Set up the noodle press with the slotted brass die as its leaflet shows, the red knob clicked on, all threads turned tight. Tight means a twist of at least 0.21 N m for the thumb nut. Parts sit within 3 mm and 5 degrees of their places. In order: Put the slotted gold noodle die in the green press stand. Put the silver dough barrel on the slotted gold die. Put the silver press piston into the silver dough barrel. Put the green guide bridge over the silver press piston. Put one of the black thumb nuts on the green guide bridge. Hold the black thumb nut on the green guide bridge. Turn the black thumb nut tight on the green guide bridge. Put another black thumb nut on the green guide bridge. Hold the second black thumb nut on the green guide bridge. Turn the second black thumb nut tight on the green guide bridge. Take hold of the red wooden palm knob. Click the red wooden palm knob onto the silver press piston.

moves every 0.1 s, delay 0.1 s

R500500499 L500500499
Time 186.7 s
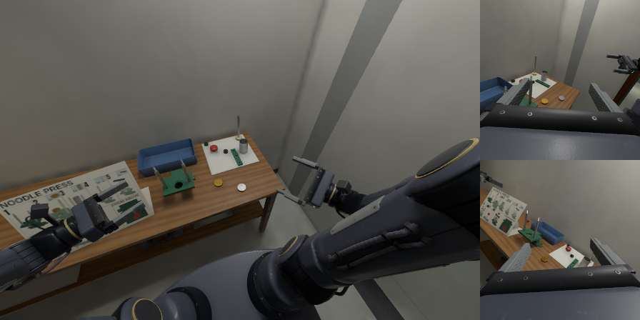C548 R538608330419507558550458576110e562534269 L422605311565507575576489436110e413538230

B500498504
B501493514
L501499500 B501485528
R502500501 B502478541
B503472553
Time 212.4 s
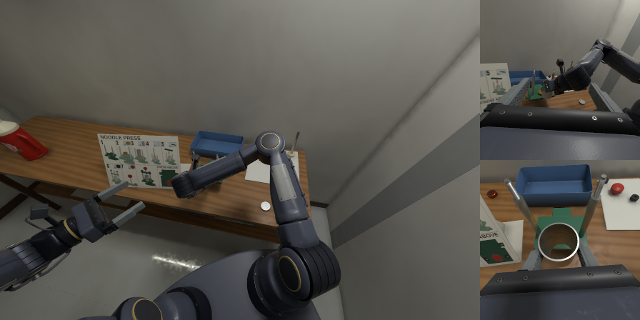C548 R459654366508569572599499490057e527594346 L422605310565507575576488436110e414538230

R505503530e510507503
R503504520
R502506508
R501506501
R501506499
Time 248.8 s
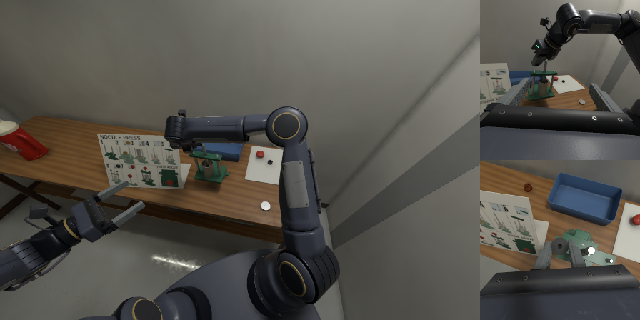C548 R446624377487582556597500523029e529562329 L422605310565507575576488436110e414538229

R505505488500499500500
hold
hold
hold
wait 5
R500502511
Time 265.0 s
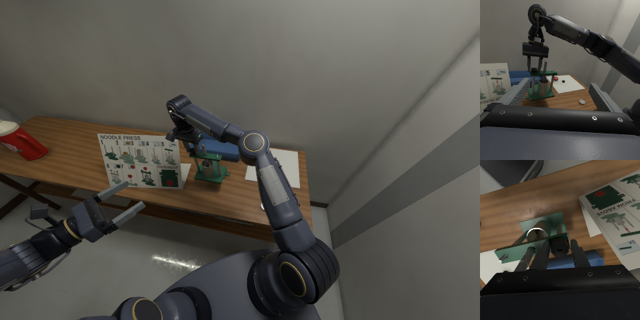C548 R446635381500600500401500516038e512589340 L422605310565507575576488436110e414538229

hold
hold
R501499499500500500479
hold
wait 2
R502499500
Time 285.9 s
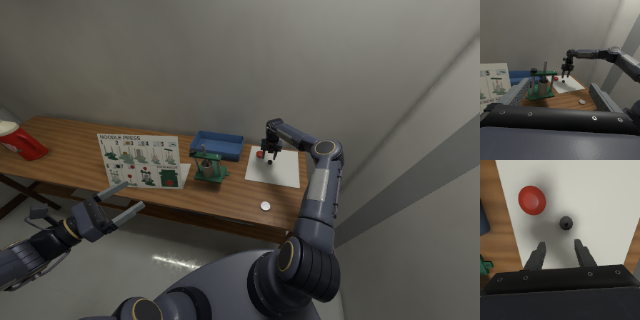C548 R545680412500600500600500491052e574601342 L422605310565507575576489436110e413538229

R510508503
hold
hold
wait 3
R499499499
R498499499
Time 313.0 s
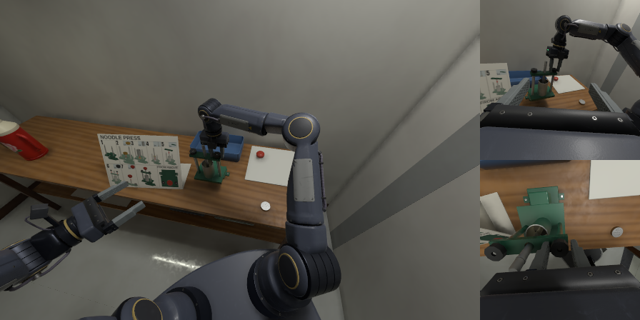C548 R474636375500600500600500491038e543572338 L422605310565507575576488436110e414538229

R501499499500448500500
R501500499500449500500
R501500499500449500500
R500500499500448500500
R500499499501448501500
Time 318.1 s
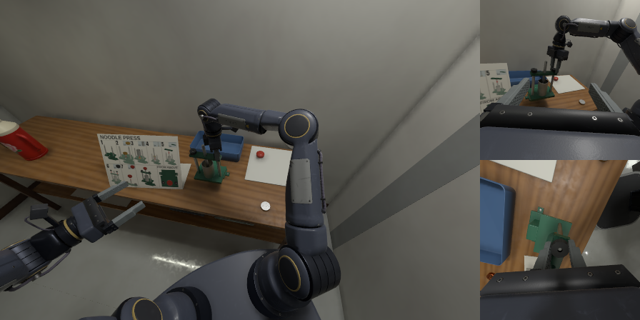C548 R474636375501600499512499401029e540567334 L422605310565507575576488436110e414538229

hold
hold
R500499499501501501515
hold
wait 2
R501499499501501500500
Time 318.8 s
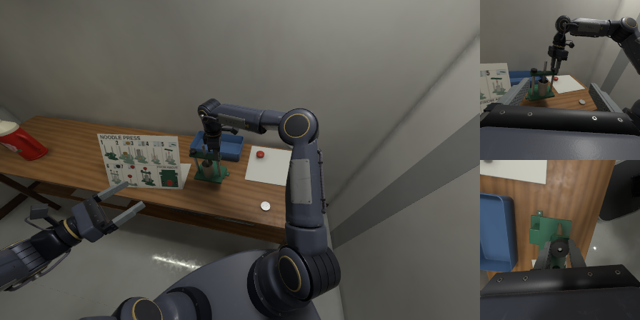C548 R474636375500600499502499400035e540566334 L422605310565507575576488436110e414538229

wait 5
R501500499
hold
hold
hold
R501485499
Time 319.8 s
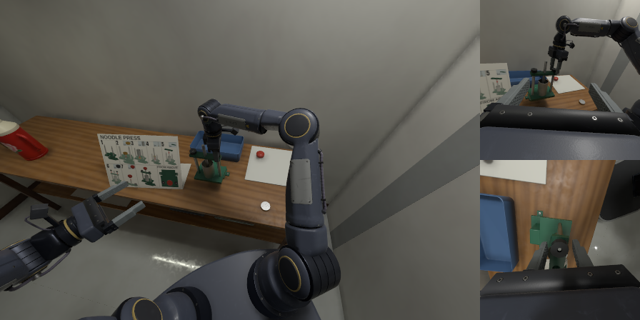C548 R474636375500600500502500400044e540566334 L422605310565507575576488436110e414538229

R503472500
R508470504502497499500
R514476511504493497534
R525489522507489495500
R536501530509487493500
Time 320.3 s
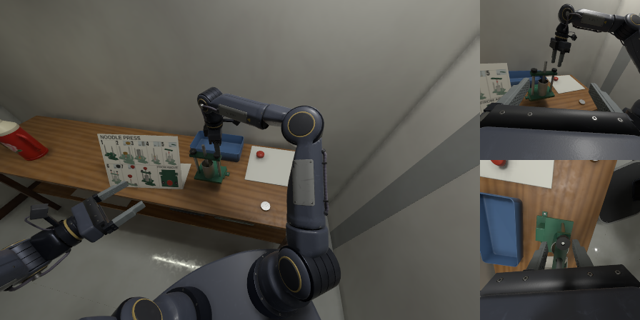C548 R477625378502600503506503400044e541562331 L422605310565507575576488436110e414538230

R539512532509486492500e515505503
R538519532509486491500e515507505
R535524531509486491500
R534527529509486490500
R532531527508486490500
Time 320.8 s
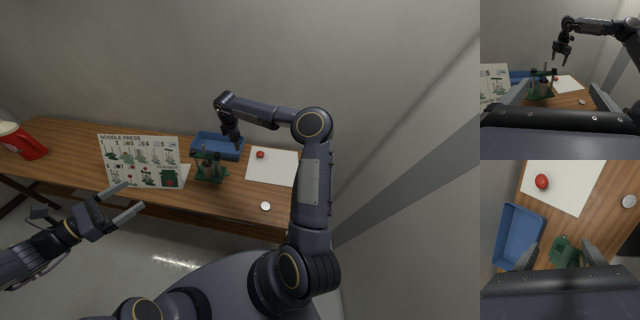C548 R498634397515596523536517408078e549565333 L422605310565507575576489436110e414538229

R531533526508486489500
R528534525508487489500
R527536524507487488500
R526538523507487488500
R525539522507487487500
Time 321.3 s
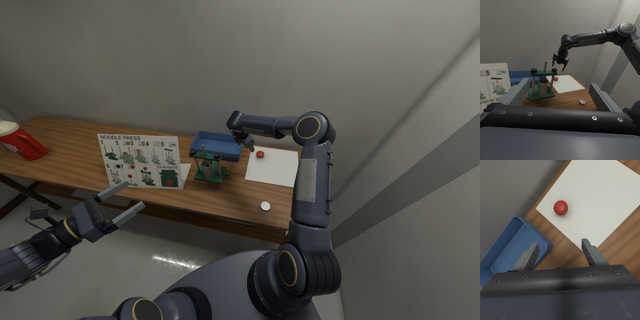C548 R514653411526587541562517424078e551572337 L422605310565507575576488436110e414538230

R524538521506488487500
R523539521506488486500
R523538521506489486500
R521536519505490487500
R517529516504492489500
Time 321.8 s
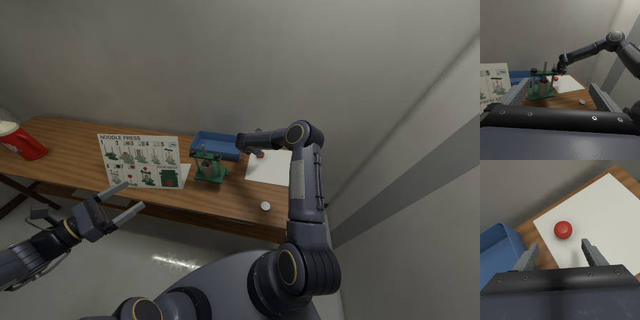C548 R525672422535576555579508439078e548582343 L422605310565507575576488436110e414538229

R512519511503495492500
R506509505502497496500
R502503501
R501499499
hold
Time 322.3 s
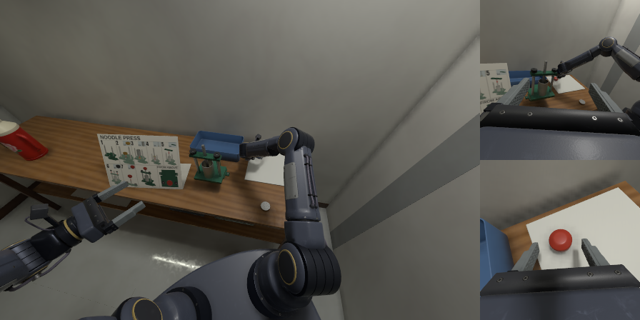C548 R530682427538569562585500447078e546590346 L422605310565507575576488436110e414538229

R501500500
R504508504
R507516509
R508520511
R507519511501500500500
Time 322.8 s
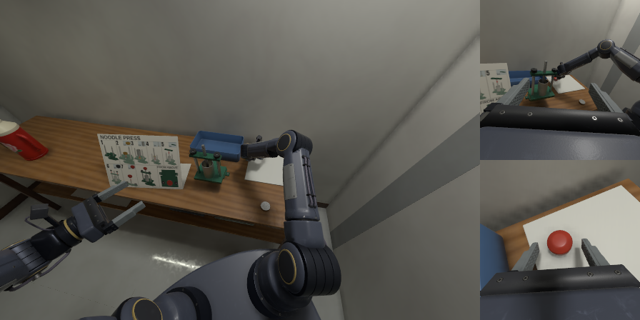C548 R532687430539569561585500447078e546593347 L422605310565507575576488436110e414538229

R506514508
R504510505
R502505502
R501501500
hold
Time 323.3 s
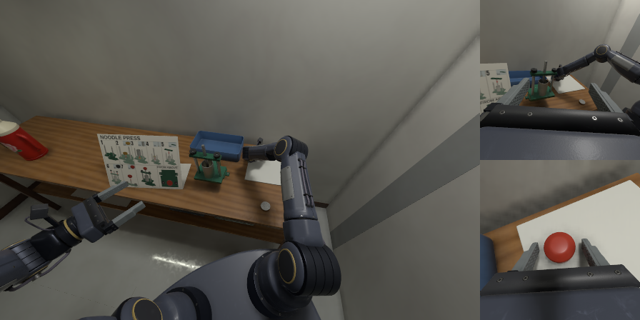C548 R535693434539568562585500447078e545601349 L422605310565507575576488436110e414538229

R500499499500500500460
R500499500500500500460
R500499500500500500460
R500499499
R500499499500500500460
R500499499500500500460
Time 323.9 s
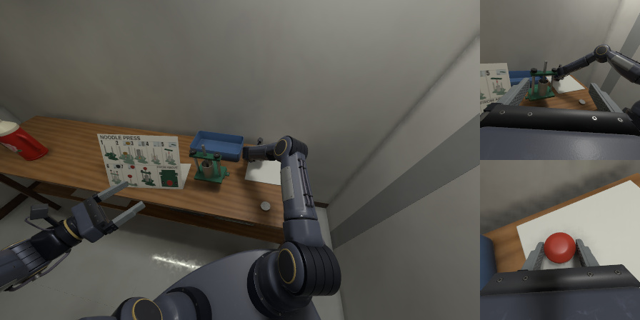C548 R535693434539569562585500447053e545601349 L422605310565507575576488436110e414538229

R500499499500500500490
R501499499500500500490
R501499499500500500490
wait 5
R500499499
R499499499
hold
hold
hold
R500482499500499500500
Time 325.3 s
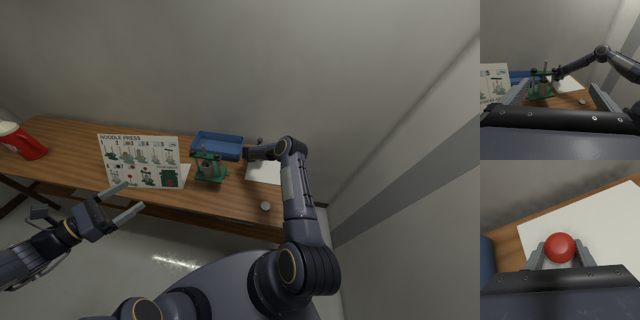C548 R534693434539569562585500447053e545601349 L422605310565507575576488436110e414538229

R498464497500497500500
R494452493500495501500
R489449488500493500500
R484448484500493500500
R480451479500493500500
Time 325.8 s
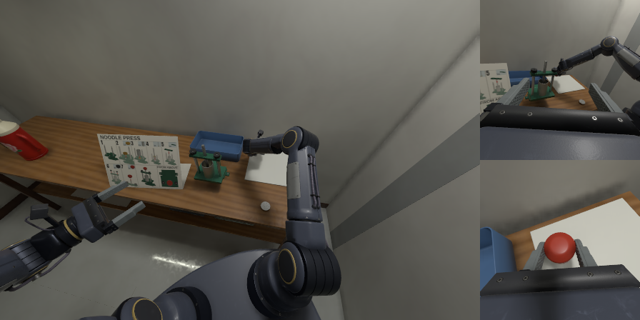C548 R532675431534569564588500453053e549586344 L422605310565507575576488436110e413538229

R476455475500492500500
R473458472500492500500
R471462471500493500500
R469462469500493500500
R467465467500492500500
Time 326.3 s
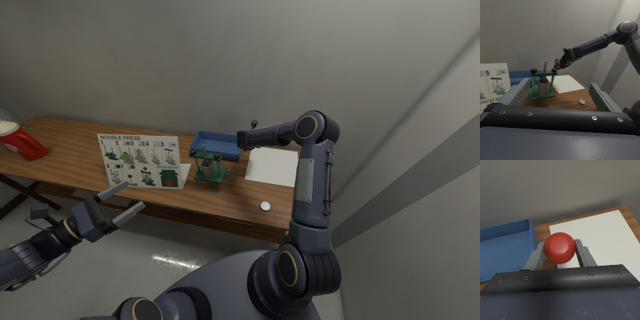C548 R519651418525568569594500466053e551566333 L422605310565507575576488436110e413538230

R467467466500492500500
R466469465500492500500e499483483
R466472465499493500500
R465474465499493500500
R463474464500492500500
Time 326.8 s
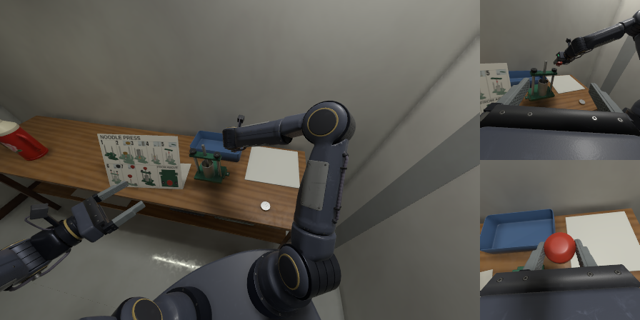C548 R500634400514568571598500480053e550554323 L422605310565507575576488436110e414538229

R463476464500492500500
R462477464500493500500
R462479464500493500500
R460479463500492500500
R460481464500492500500
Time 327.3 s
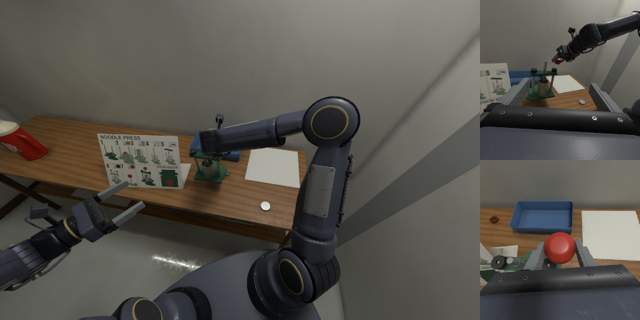C548 R480621381504568573600500494053e545548316 L422605310565507575576488436110e414538230

R461483467500493500500
R469487475500495501500
R478491483500496501500
R489495491
R498498497500499500500
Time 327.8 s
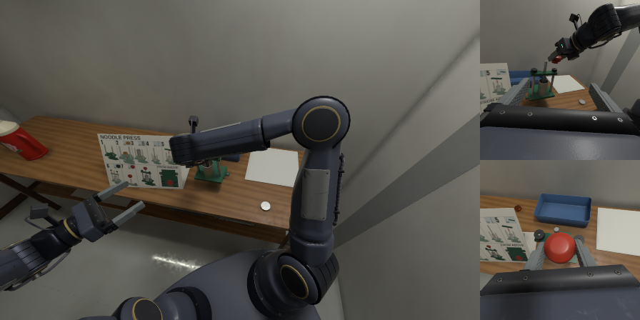C548 R461613366495568573600500506053e538547314 L422605311565507575576488436110e414538230

hold
hold
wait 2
R502500500
hold
hold
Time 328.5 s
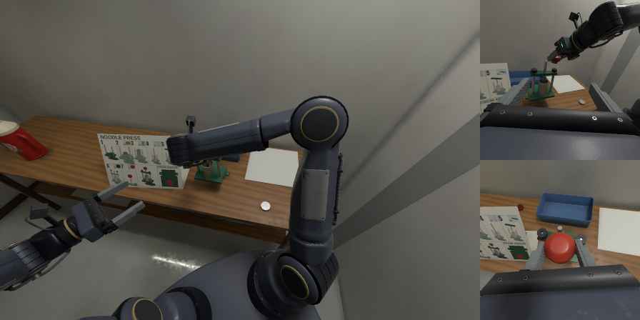C548 R461613365495568573600500507053e537547314 L422605311565507575576488436110e414538230

hold
R501500511
R500501524
R499502530
R499502529e497511514
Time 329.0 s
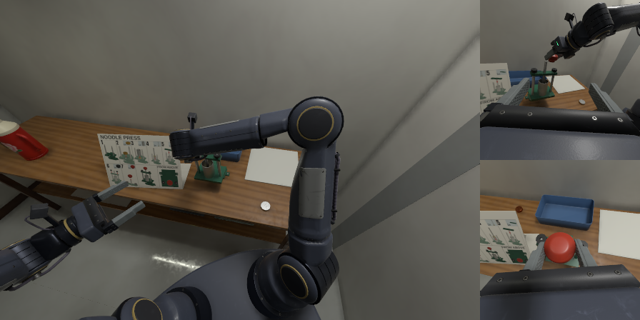C548 R460614372495569572600500507053e537548316 L422605311565507575576488436110e414538230

R499504521
R500505512
R501505505
R501506501
R501509499
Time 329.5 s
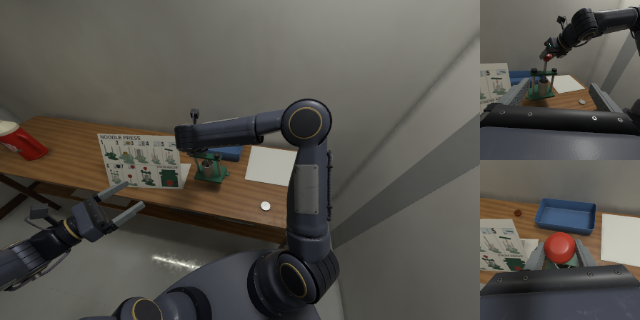C548 R460617380495568573600500507053e535552321 L422605310565507575576488436110e414538230

R501511498
R501510499
R501506500
R501503499
hold
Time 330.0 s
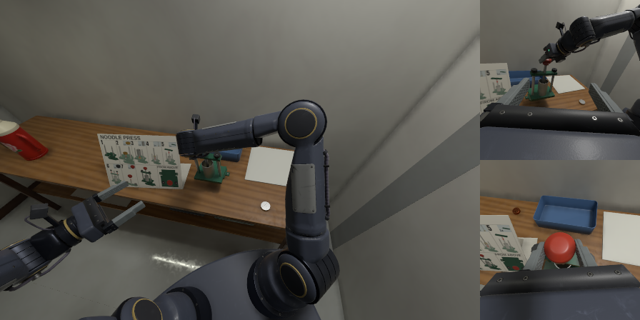C548 R460622380495568573600500507053e534553322 L422605310565507575576488436110e414538229

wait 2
R501503499
R501506499
R501510499
R501513500
hold
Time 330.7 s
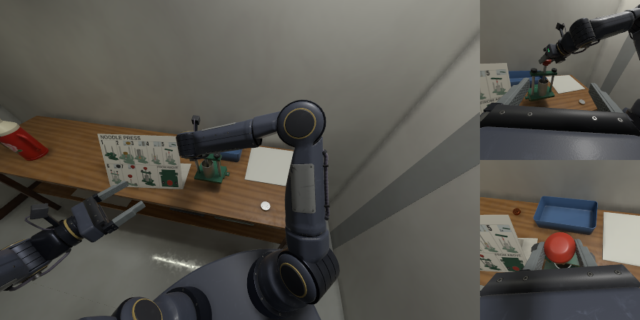C548 R459622381495567574600500507053e534554322 L422605311565507575576489436110e413538230

hold
hold
R502506500
R502500500
R501494500
R501488499
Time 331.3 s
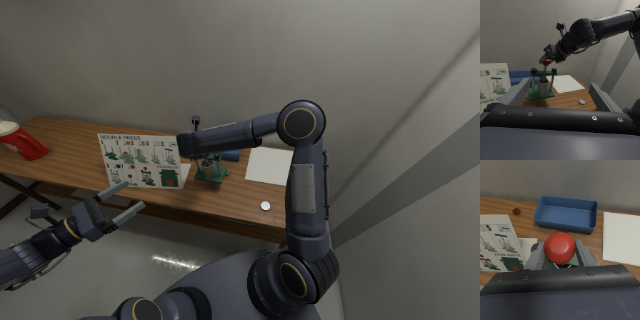C548 R460622380495568573600500507053e534553322 L422605311565507575576488436110e414538230

R501483498
R501484498
R501490498
hold
R501499499
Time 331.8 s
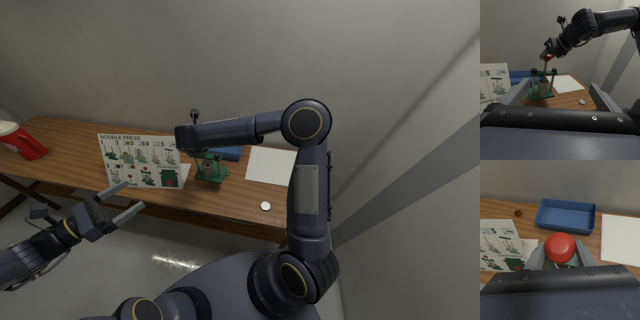C548 R460616380495568573600500507053e535552320 L422605310565507575576488436110e414538229

hold
R501501499
R501507499
R501514499
R501513499
R501509499
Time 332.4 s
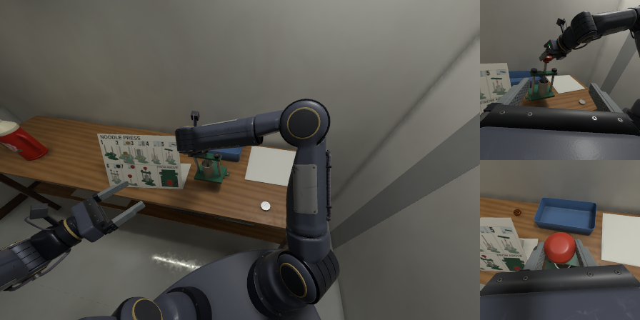C548 R460619380495568573600500507053e535552321 L422605310565507575576488436110e414538229

R501503499
hold
hold
R501499499500500500520
hold
hold
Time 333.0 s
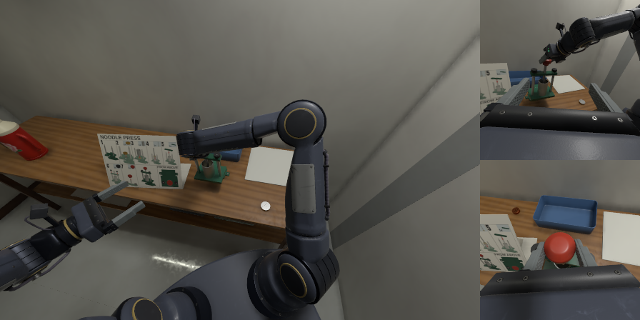C548 R460622380495568573600500507053e534553322 L422605310565507575576488436110e414538229

hold
hold
hold
R502498497
R502489488
R503478477
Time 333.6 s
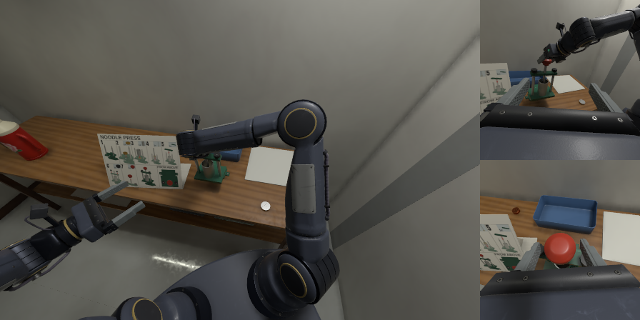C548 R460622380495568573600500507073e534553321 L422605310565507575576488436110e414538229

R508471469
R516472467
R526476466
R533480467
R532485472
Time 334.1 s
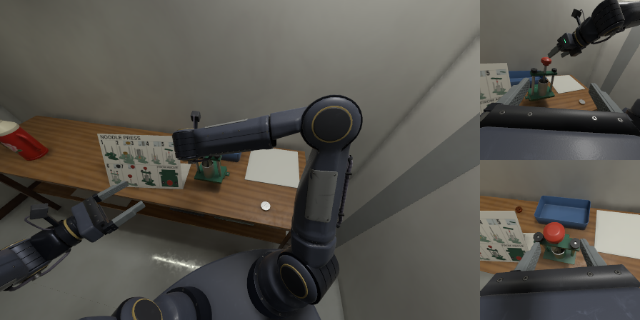C548 R466609365495568573600500507073e543544310 L422605310565507575576488436110e414538230

R525490480
R514495489
hold
hold
hold
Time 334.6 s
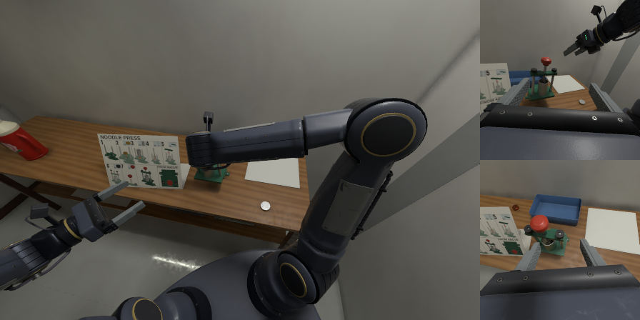C548 R476604356495568573600500507073e553540300 L422605311565507575576488436110e413538230

hold
hold
hold
R501499499
hold
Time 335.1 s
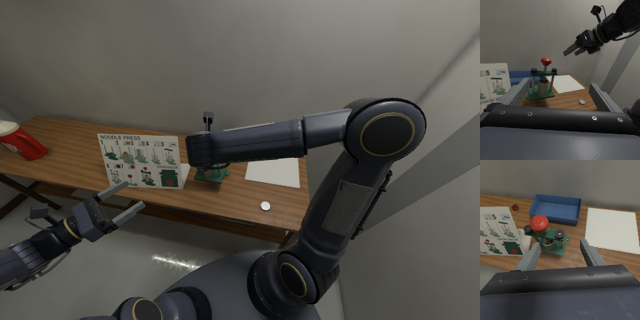C548 R476604356495568573600500507073e553540300 L422605311565507575576488436110e414538230

hold
hold
hold
hold
hold
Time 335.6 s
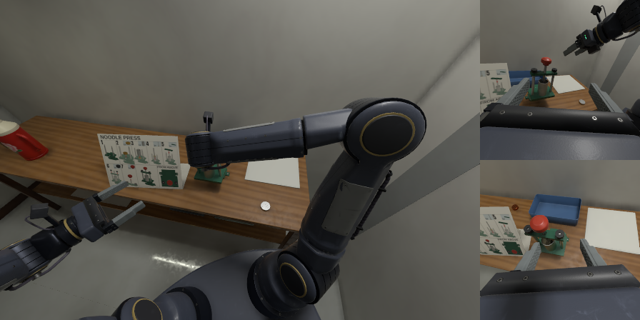C548 R476604356495568573600500507073e553540300 L422605311565507575576488436110e414538230

done
